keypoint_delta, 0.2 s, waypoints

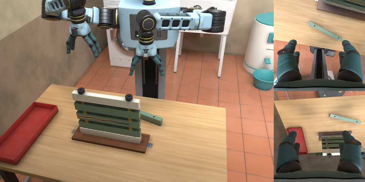R -250 500 977, 0 100 0, 95 0 -30, 112, tips 19 -66 131, 19 66 131, -19 66 131, -19 -66 131. L 21 568 907, 0 100 0, -100 0 7, 112, tips 19 66 131, 19 -66 131, -19 -66 131, -19 66 131. Base. Camera 839, -2 60 80, 100 4 0

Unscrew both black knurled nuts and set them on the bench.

R499499502500501500500501501t500500500i500500500m500500500r500500500 L499499502500500500500500500 B543477448
